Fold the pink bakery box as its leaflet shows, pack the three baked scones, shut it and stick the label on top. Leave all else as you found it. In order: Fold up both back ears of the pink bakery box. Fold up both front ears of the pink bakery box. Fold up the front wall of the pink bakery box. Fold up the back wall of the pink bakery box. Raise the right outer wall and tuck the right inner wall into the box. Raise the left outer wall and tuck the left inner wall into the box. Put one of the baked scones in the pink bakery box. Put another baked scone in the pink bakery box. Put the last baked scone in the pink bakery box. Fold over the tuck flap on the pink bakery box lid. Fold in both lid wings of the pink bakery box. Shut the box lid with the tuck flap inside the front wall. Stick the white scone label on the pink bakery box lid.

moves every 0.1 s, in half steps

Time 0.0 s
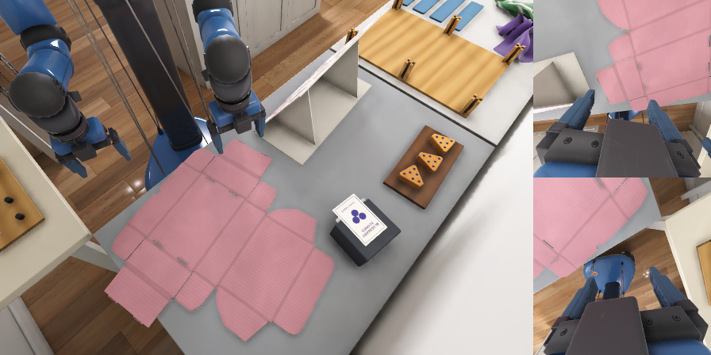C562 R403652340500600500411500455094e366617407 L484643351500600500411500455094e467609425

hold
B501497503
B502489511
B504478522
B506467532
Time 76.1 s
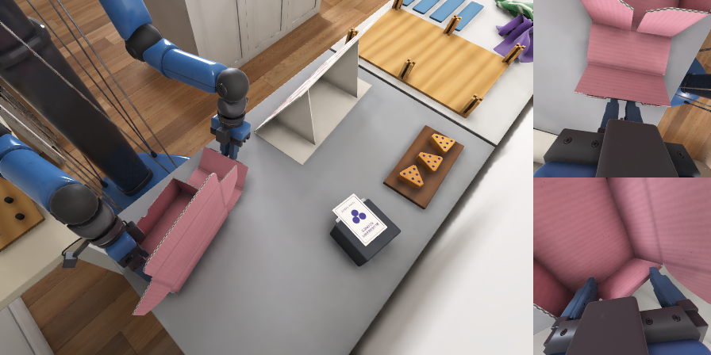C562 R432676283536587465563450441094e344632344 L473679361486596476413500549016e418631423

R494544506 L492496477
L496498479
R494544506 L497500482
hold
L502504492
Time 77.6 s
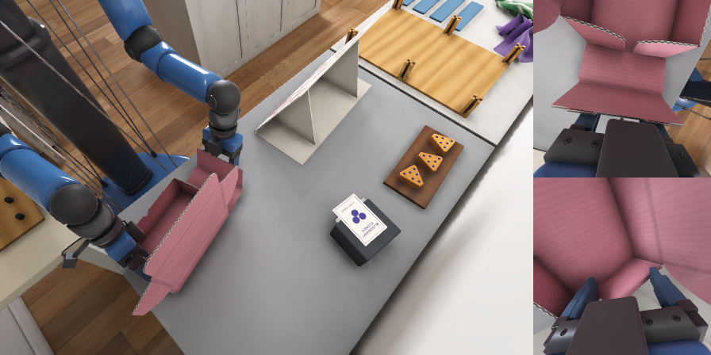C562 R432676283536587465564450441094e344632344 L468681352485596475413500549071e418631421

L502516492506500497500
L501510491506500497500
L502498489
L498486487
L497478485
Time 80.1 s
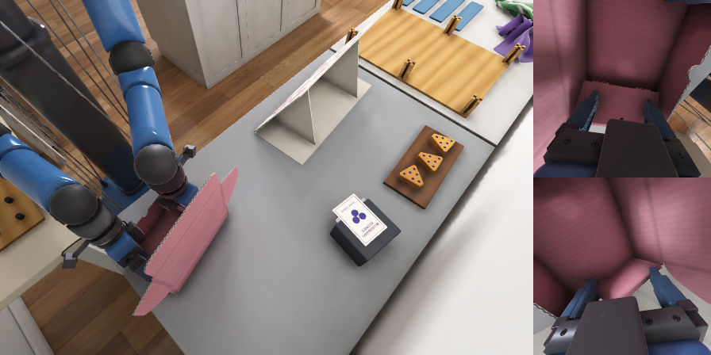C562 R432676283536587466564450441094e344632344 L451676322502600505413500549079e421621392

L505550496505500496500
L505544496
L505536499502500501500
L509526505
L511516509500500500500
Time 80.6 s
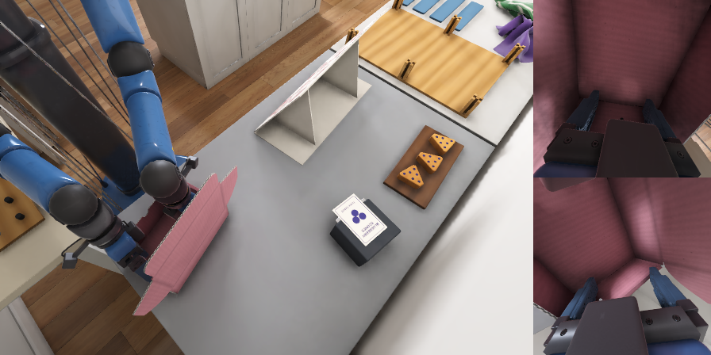C562 R432676282536587466564450441094e344632344 L451686322504600508413500549080e421621391

L513510514
L515506518
L518506522
L517510526
L518512529
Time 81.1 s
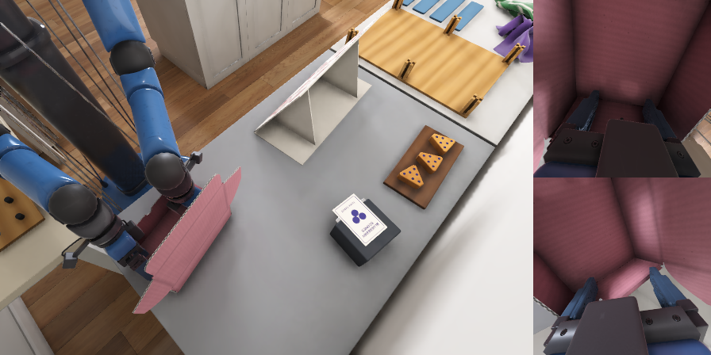C562 R433676283537587466565450442094e344632344 L453685325504600505414501550079e421623395

L519514527
L516514521
hold
hold
hold
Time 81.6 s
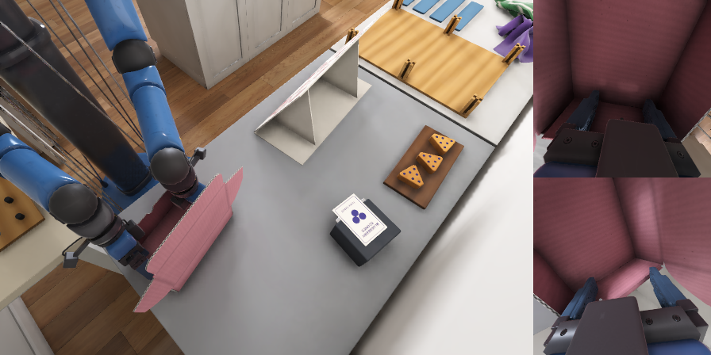C562 R433676284537587467565450442094e344632344 L454686328504600505414501551079e420624397

hold
hold
L512504495504498500514
L516502488504500498500
L515494481499502495500
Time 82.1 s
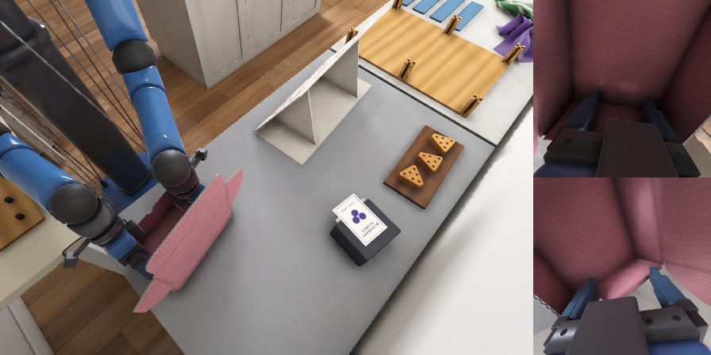C562 R433676284537587467565450442094e344632344 L455686327505600507414501551083e421623396

L512486479494504490500
L511476481488504481500
L509470484480502475500
L506468490476498473500
L508466493477496475500
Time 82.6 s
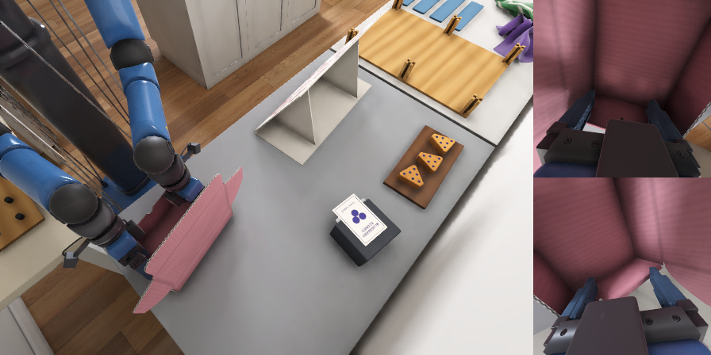C562 R433676283537587466564450442094e344632344 L457680324521598494417521551093e416627403

R494544499 L512472500480494479500
R492544498 L515480506484490484500
R491544495 L518490513492488491500
R491544495 L519500515497488494500
R490544494 L520506518502488497500
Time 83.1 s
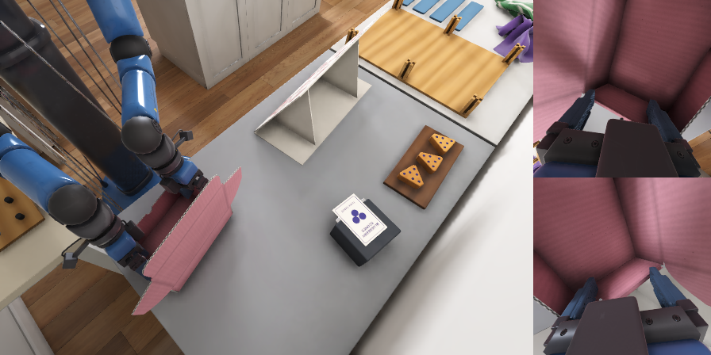C562 R432676283537587467564450442094e344632344 L459673326537591481418542539094e412630412

L521508524505490499500
R489544491 L519510523
L515512518508500498500
L512516519
L511520518
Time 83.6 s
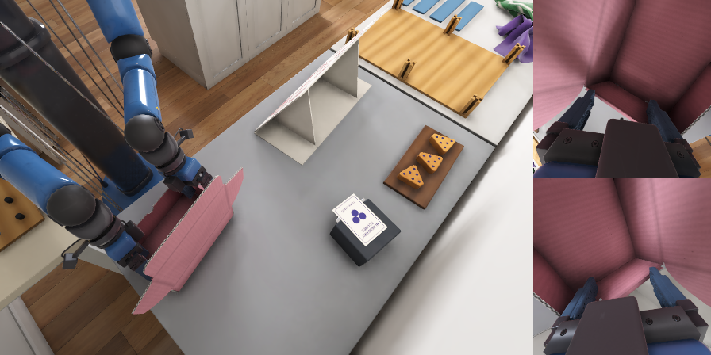C562 R433676283538587468564451441094e344632344 L461673328538590480415543531094e412630413

L512526516
L512530516
L512538516
L512544516
L512546516
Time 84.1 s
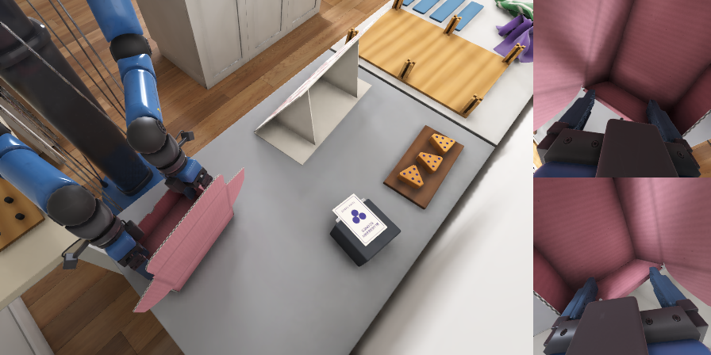C562 R433676284538587468564450442094e344632344 L461675328539590480415543531093e412630413

L512548516
L513548517
hold
hold
R490538490 L510540515
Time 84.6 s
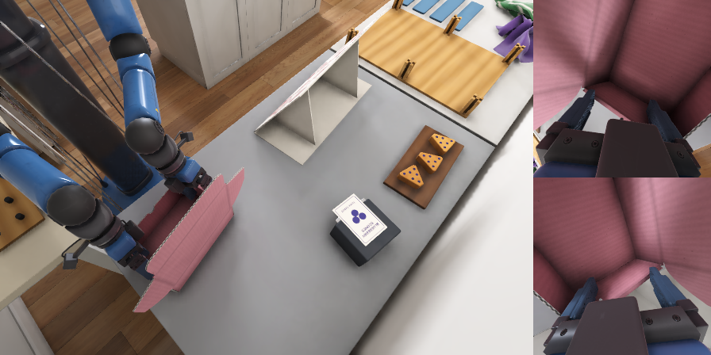C562 R433676284538587468564450442094e344632344 L461676328541589479417546531094e412630414

R492532491 L510534510
R493524492509504517500 L510526506513504505500
R494518494509506517500 L513520501513508505500
R495516497507512516500 L523518497511514504500
R495516501506518513500 L529516494511520504500
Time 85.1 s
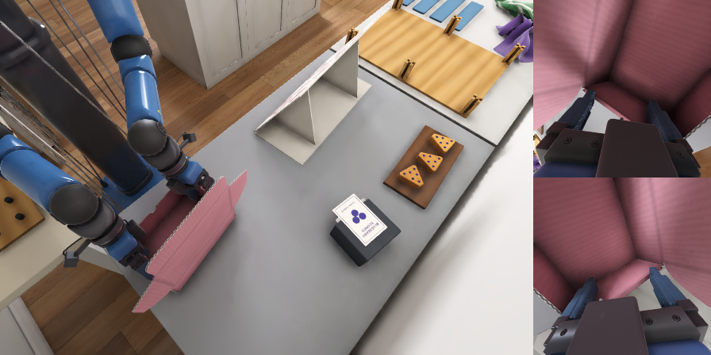C562 R433676284535588468563453438094e345633343 L463675327541589479418546535094e412630413

R492516507506524513500 L536516489510528503500
R491518511506530510500 L540516486509532505500
R492518514506532510500 L544516484509534505500
R494518515506532510500 L545516482510536503500
R495518518507532508500 L543516481510536503500
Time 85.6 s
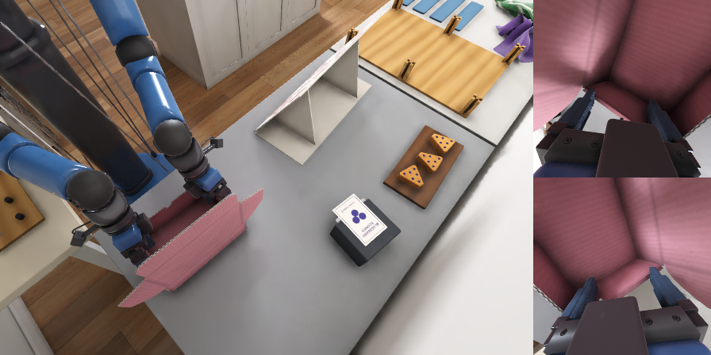C562 R433675288525589461545454423094e347632343 L474675321534589470430545555094e417628409

R496518519507532508500 L540516482510536503500
R496518516507528508500 L534516485510532503500
R496518514505522507500 L527516490511526502500
R497514512505514507500 L515512495511518502500
R499508509507508508500 L504506498511512502500
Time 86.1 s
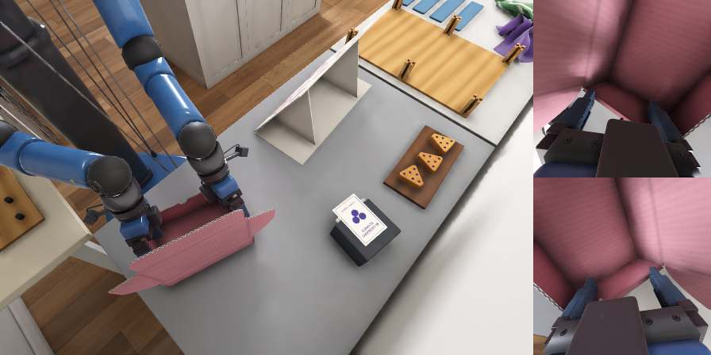C562 R434675292515589457527455415094e350632343 L481675316527589464444545569094e423626405

R504500505 L496498495
R508490507 L491488495
R508472509509498505500 L489472498510506503500
R503458511513496505500 L488460505512506507500
R496454516520492509500 L484454512518508513500
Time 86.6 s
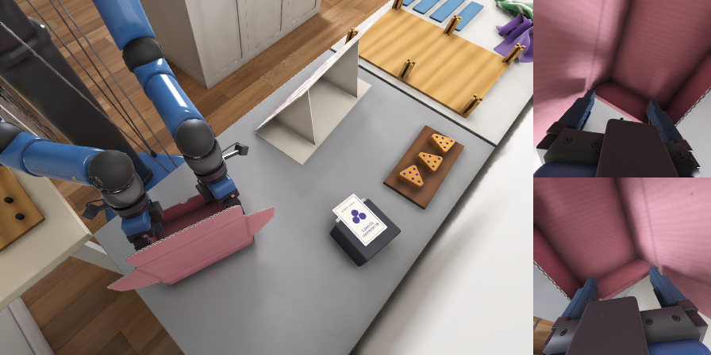C562 R436670294511592463529462412094e355631341 L479670316523592469446539575093e424625402

R490452522525488509500 L482454520523510516500
R480458527523490508500 L480460530525512517500
R469468530515494506500 L482468540524512514500
R461478531507498504500 L484478544519508511500
R462486529 L487486543513506510500
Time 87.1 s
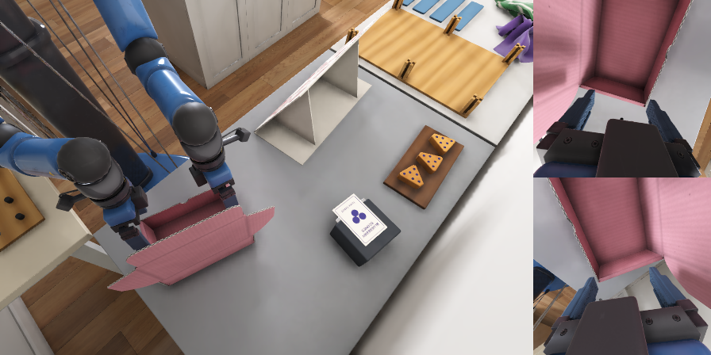C562 R429659302507598479537478410094e355631340 L474660324509599487450515585093e428622397

R476494518 L491494527508502507500
L498500508503500502500
hold
hold
hold
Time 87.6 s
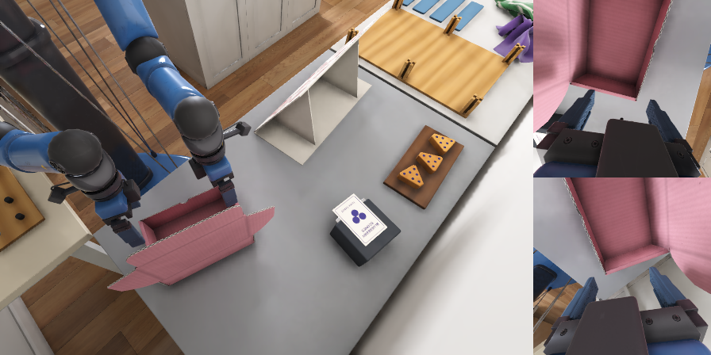C562 R426659304507598480537478410094e353632341 L474659328506599491451511586093e428622398

hold
R499498502 L498498503
L495496504
L495498504
L499500502
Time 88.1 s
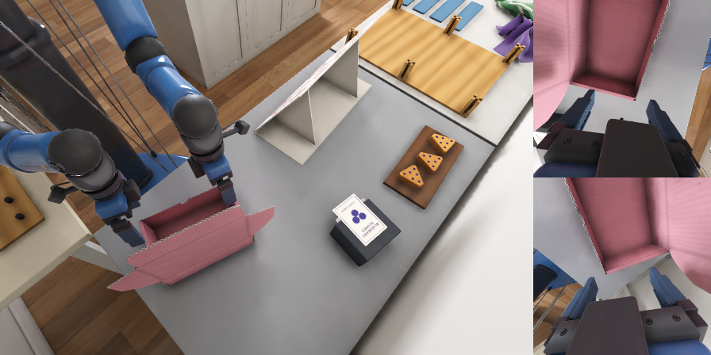C562 R426658304507598480537478410094e353632341 L473658328506599491451511586093e428622398

hold
R499500502
hold
R499494502e500494500 L499492502e500494500
R500478500e500478500 L500478500e500480500
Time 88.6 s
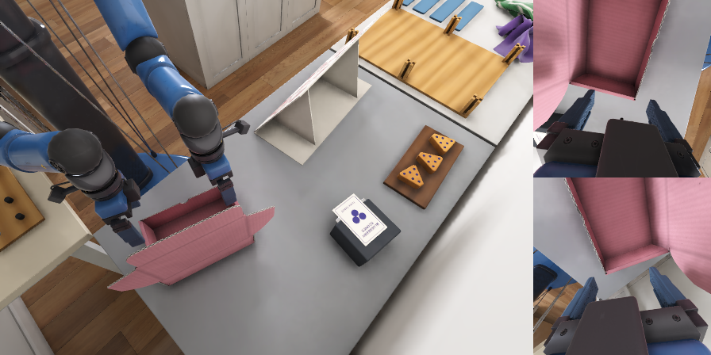C562 R426658304507598480537478410094e353631341 L473658328506599491451511586093e428622398

R500462500e503464499 L500464500e500464500
R500454500e503458499 L500454500e501458498
R500452500e503458499 L497452501e501458498
R500458500e500460500 L497458501e500460500
R500470500e496460502 L500470500e499462502
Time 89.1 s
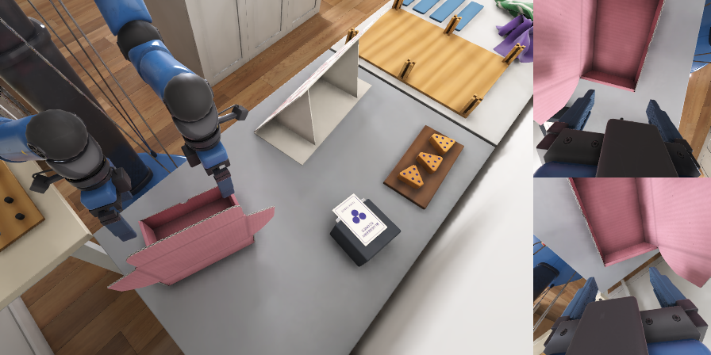C562 R426646304507598479537478410094e353620341 L473646328506599491451511586093e428611398

hold
hold
hold
hold
L500498500
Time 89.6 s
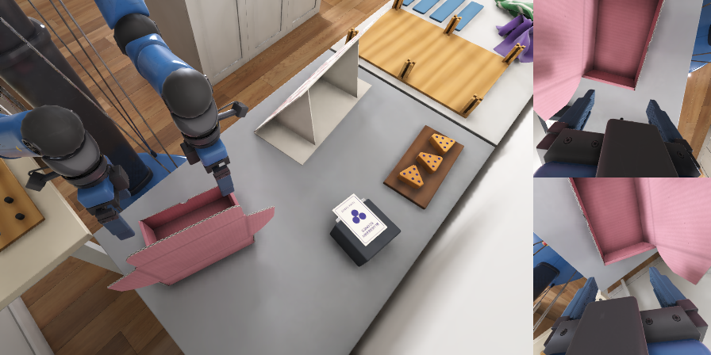C562 R426644304507598480537478410094e353618341 L473645328506599491451511586093e428608398

hold
B500503496
B499509488
B498515479
B498521471
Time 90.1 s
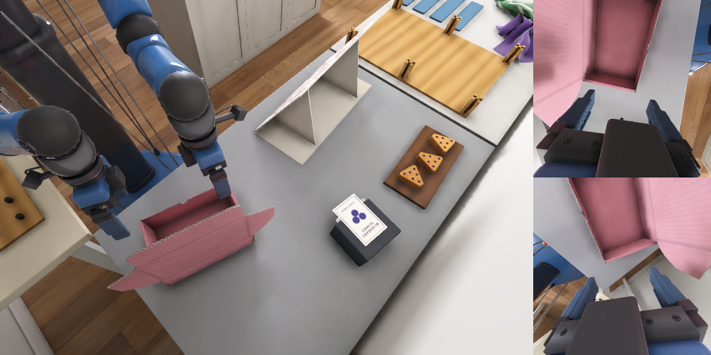C562 R424645305506598479533479408094e353618345 L472645327506599491455511589093e429608399

B498527464
B497533456
B497538449
B497542443
B497546438
